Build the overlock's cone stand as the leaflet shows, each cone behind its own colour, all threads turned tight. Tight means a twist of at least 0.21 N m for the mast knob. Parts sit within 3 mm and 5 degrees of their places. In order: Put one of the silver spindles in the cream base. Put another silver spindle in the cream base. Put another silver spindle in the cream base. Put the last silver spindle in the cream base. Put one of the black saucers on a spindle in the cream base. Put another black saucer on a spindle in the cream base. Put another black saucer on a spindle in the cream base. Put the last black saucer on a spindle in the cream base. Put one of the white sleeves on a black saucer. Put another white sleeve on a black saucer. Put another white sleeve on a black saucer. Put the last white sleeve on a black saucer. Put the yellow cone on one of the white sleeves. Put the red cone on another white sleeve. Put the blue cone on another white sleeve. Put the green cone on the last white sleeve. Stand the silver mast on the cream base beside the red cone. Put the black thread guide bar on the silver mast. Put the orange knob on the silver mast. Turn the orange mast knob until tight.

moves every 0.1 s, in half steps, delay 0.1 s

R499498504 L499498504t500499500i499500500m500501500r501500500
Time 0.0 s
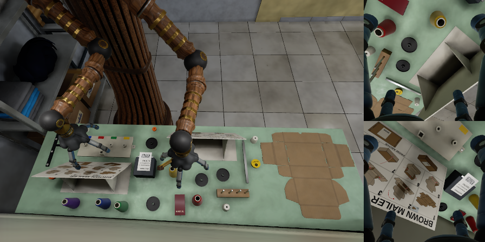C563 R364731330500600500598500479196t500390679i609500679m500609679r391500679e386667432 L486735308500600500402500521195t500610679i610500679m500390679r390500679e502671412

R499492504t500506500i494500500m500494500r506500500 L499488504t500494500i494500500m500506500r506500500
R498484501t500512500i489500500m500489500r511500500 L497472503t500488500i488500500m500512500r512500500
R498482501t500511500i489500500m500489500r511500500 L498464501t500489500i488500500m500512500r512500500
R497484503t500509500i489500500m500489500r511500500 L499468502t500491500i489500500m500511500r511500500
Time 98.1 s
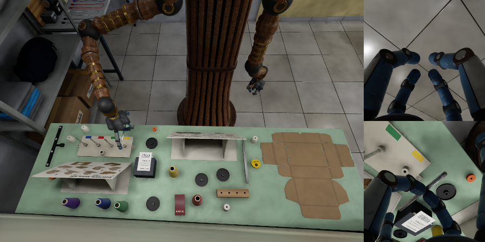C563 R393769370500600500600500495001t500490663i616500677m500510663r385500677e367666466 L648891526500600500400500506029t500524678i525500679m500475679r475500679e600747472

R504544502
R501568503
R501582503
R503588503
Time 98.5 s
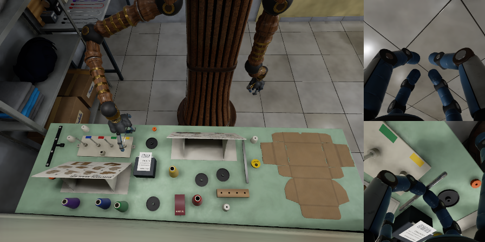C563 R393783370500600500600500495001t500490663i616500677m500510663r385500677e369674464 L648891526500600500400500506029t500524678i525500679m500475679r475500679e600747472

R503580503e517540486
R503560503
R501542503
R501528503
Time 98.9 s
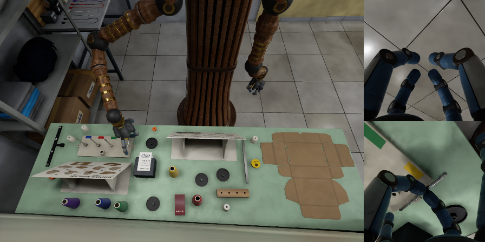C563 R393797371500600500600500495001t500490663i616500677m500510663r385500677e372681462 L648891526500600500400500506029t500524678i525500679m500475679r475500679e600747472

R501522503
R501520503
R504518502500500500500
R504514502
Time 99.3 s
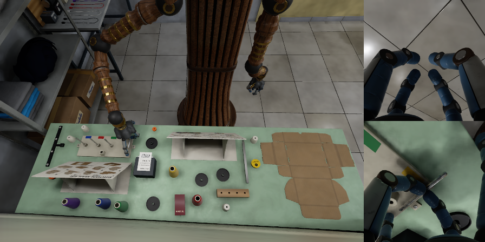C563 R393802371500600498600500495001t500490663i616500677m500510663r384499676e374684462 L648891526500600500400500506029t500524678i525500679m500475679r475500679e600747472

hold
R502508501
hold
Rt500506495m500490492r500501501
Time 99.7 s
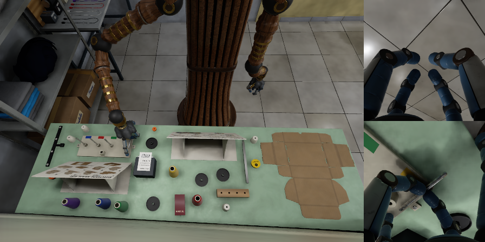C563 R393803371500600496600500495001t500490663i616500677m500510663r383499676e374685464 L648891526500600500400500506029t500524678i525500679m500475679r475500679e600747472

Rt500509493i501500499m500487489
Rm500486489r501501501
hold
Ri499500500
hold
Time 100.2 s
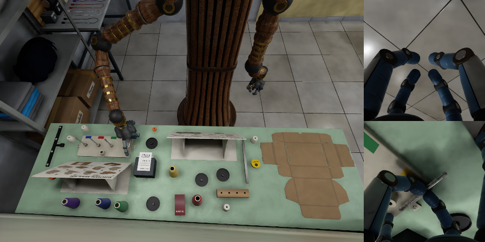C563 R393803371500600496600500495001t500490663i615500677m500510663r383499676e374685464 L648891526500600500400500506029t500524678i525500679m500475679r475500679e600747472

hold
R503500499
R503492499
R503488499
R502486501
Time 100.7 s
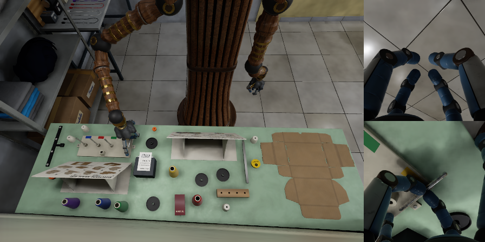C563 R393802371500600497600500495001t500490663i615500677m500510663r384500677e374684464 L648891526500600500400500506029t500524678i525500679m500475679r475500679e600747472

hold
hold
hold
R502496501502500501500
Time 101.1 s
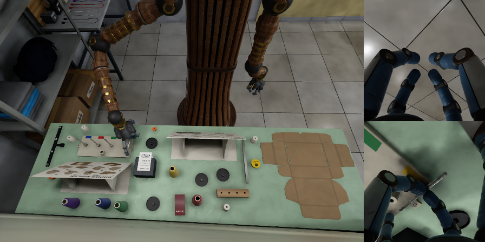C563 R393801371500600500600500495001t500490663i615500677m500510663r384500677e374683462 L648891526500600500400500506029t500524678i525500679m500475679r475500679e600747472

hold
hold
hold
R499504506496500500500
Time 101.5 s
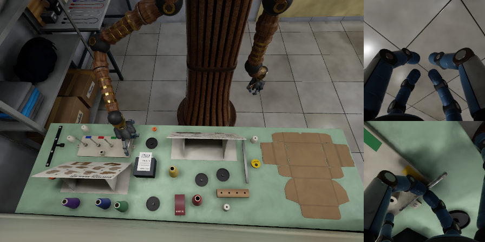C563 R393801371500600500600500495001t500490663i615500677m500510663r384500677e373683461 L648891526500600500400500506029t500524678i525500679m500475679r475500679e600747472

R500510509491500500500
R500510509489500500500
R499508508491500500500
hold
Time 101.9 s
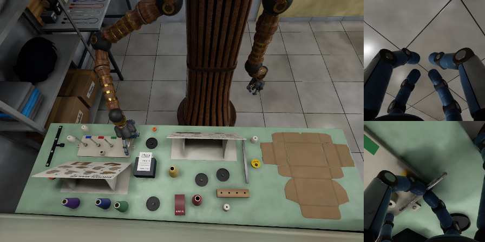C563 R393803372500600494600500495001t500490663i615500677m500510663r383500677e374685467 L648891526500600500400500506029t500524678i525500679m500475679r475500679e600747472

R501500503
hold
hold
hold
hold
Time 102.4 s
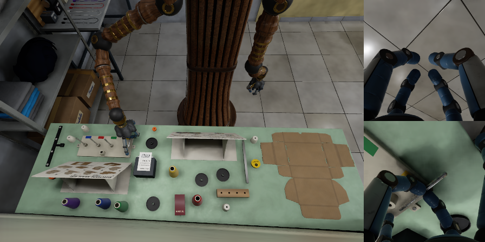C563 R392803372500600493600500495001t500490663i615500677m500510663r383500677e374685468 L648891526500600500400500506029t500524678i525500679m500475679r475500679e600747472

hold
R499500502
hold
R501500503500500500500
hold
R502498501
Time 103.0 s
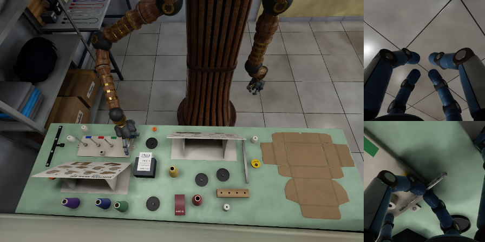C563 R392803372500600493600500495001t500490663i615500677m500510663r383501676e374685468 L648891526500600500400500506029t500524678i525500679m500475679r475500679e600747472

Rt500505496m500492494r501500500
Rt500499500m500499500r501500500
Rm500501500r500500501
Rt500498500m500502500r500500501
Rt500497500m500503500
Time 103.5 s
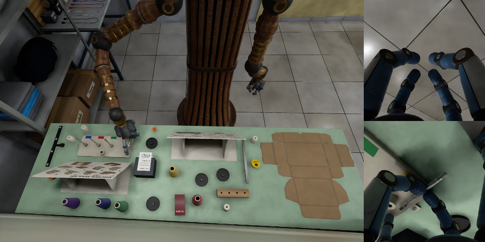C563 R392803372500600493600500495001t500490663i615500677m500510663r382501676e374685468 L648891526500600500400500506029t500524678i525500679m500475679r475500679e600747472

Rt500496500i502500499m500504500r498500499
Rt500492500i513500494m500508500r490500494
Ri521500489r486499492
Ri517500490r477499484
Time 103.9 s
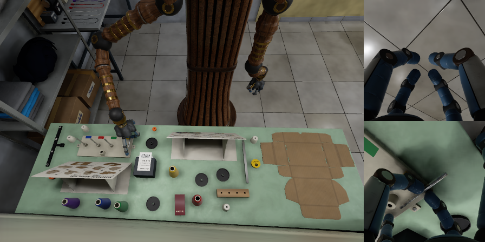C563 R392803372500600493600500495010t500485663i618500675m500515663r380501675e374685468 L648891526500600500400500506029t500524678i525500679m500475679r475500679e600747472

Ri516500489r483499488
R502488501i512500491r487500490
R501472503i510500492r493500494
R501454503
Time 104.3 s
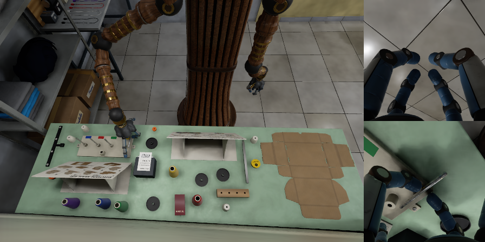C563 R392802372500600493600500495020t500480663i643500660m500520663r357500660e373684468 L648891526500600500400500506029t500524678i525500679m500475679r475500679e600747472

R502436501
R502428501i504500496
R501432503i505500496
R502444501
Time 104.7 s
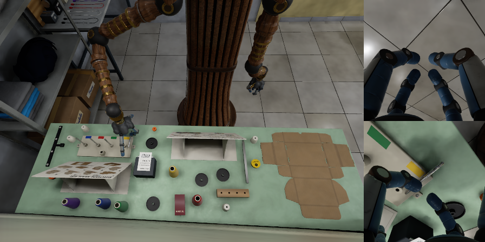C563 R392790372499600493600500495020t500480663i642500661m500520663r355500658e371678470 L648891526500600500400500506029t500524678i525500679m500475679r475500679e600747472

R502460501
R502478501i501500499
R502490501
hold
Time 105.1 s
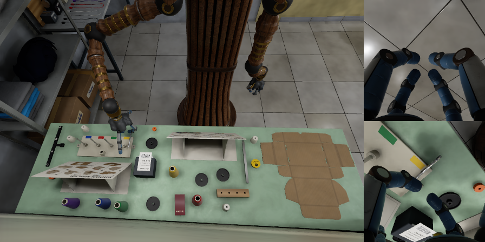C563 R392781372500600493600500495020t500480663i647500657m500520663r354500658e369674472 L648891526500600500400500506029t500524678i525500679m500475679r475500679e600747472

hold
hold
Rt500489508m500511508
Rt500463518m500538518
Rt500435519m500563519
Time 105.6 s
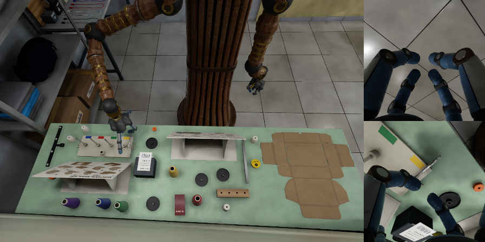C563 R392781372500600493600500495031t500475668i647500657m500525667r354500658e369674471 L648891526500600500400500506029t500524678i525500679m500475679r475500679e600747472

Rt500432509m500576508
Rt500450499m500556499
Rt500470495m500533495
hold
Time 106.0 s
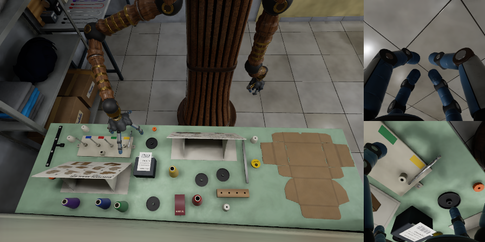C563 R392781372500600493600500495183t500400682i647500657m500602681r354500658e369674471 L648891526500600500400500506029t500524678i525500679m500475679r475500679e600747472

hold
Rt500497499
hold
Rt500503500m500499500
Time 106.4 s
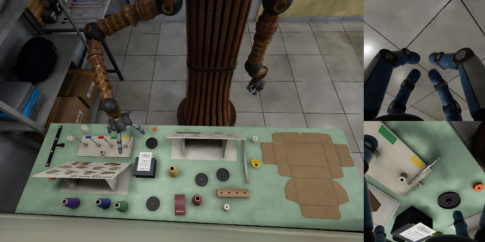C563 R392781372500600493600500495196t500389679i647500657m500610679r354500658e369674471 L648891526500600500400500506029t500524678i525500679m500475679r475500679e600747472

Rt500511500m500493500
Rt500513500m500488500
Rt500511499
Rt500507499m500490499
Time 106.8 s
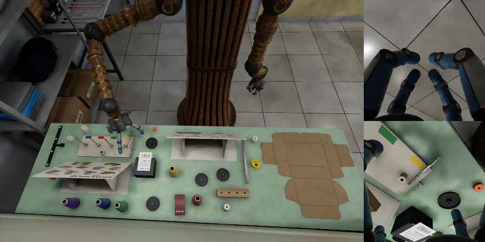C563 R392781372500600493600500495177t500402679i647500657m500599680r354500658e369674471 L648891526500600500400500506029t500524678i525500679m500475679r475500679e600747472

Rt500505500m500490499
Rt500505500m500489499
Rt500506500m500488500
Rt500507500m500487500
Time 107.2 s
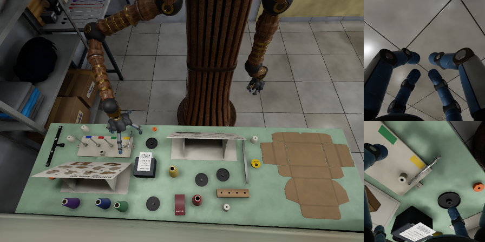C563 R392781372500600493600500495157t500410679i647500657m500586679r354500658e369674471 L648891526500600500400500506029t500524678i525500679m500475679r475500679e600747472

Rt500507500m500487500
Rt500508500m500488500
Rt500508500m500488500
Rt500508500m500488500
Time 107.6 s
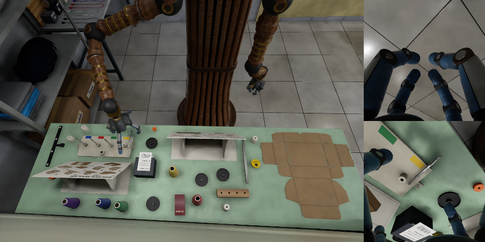C563 R392781372500600493600500495133t500419679i647500657m500571679r354500658e369674471 L648891526500600500400500506029t500524678i525500679m500475679r475500679e600747472

Rt500508500m500488500
Rt500509500m500488500
Rt500509500m500488500
Rt500511500m500488500
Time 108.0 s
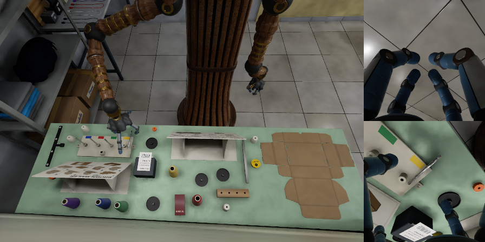C563 R392781372500600493600500495108t500430679i647500657m500557679r354500658e369674471 L648891526500600500400500506029t500524678i525500679m500475679r475500679e600747472

Rt500512500m500488500
Rt500512500m500488500
Rt500512500m500488500
Rt500512500m500488500
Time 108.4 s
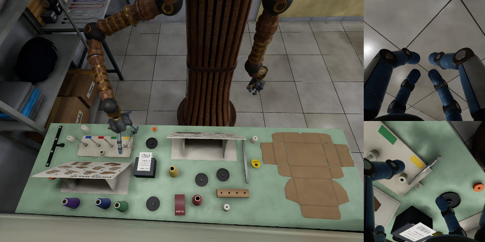C563 R392781372500600493600500495080t500444679i647500657m500543679r354500658e369674471 L648891526500600500400500506029t500524678i525500679m500475679r475500679e600747472

Rt500512500m500488500
Rt500512500m500488500
Rt500512500m500488500
Rt500512500m500487500
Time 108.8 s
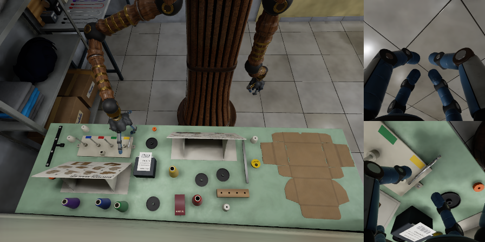C563 R392781372500600493600500495051t500459679i647500657m500530679r354500658e369674471 L648891526500600500400500506029t500524678i525500679m500475679r475500679e600747472

Rt500512500m500494500
Rt500512500m500494499
Rt500512500
Rt500501499i499500501m500496498
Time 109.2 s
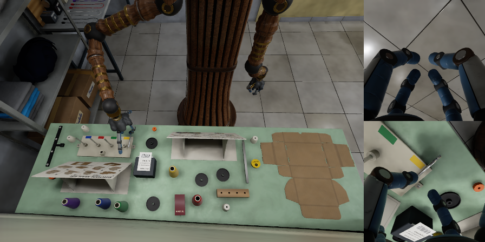C563 R392781372500600493600500495030t500472679i647500657m500522679r354500658e369674471 L648891526500600500400500506029t500524678i525500679m500475679r475500679e600747472

Rt500506496i496500503m500486494r504500503
Rt500503500i499500500m500499500r499500500
Rt500507498i498500501m500494497r501500501
Rt500513494i495500504m500486491r504500504
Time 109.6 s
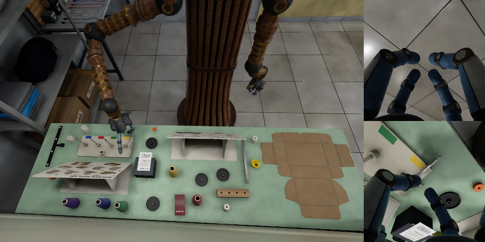C563 R392781372500600493600500495016t500479677i644500659m500515676r355500658e369674471 L648891526500600500400500506029t500524678i525500679m500475679r475500679e600747472

Rt500500501i502500499m500505502r499500499
Rt500500501i501500499m500500501r499500500
Rt500491505i504500497m500513507r497500497
Rt500498501m500502502r499500499
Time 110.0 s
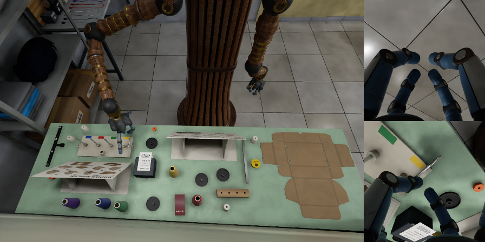C563 R392781372500600493600500495013t500482677i644500659m500514676r354500658e369674471 L648891526500600500400500506029t500524678i525500679m500475679r475500679e600747472

Rt500499502m500506503r499500499
Rt500501501r496500496
hold
hold
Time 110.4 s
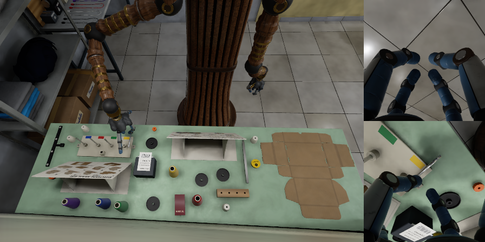C563 R392781372500600493600500495019t500480679i646500658m500519679r357500660e369674471 L648891526500600500400500506029t500524678i525500679m500475679r475500679e600747472

Rr496500496
hold
R503504514502500501500e498494504
R502510529506500501500
R502530536509500500500
R502554536509500500500
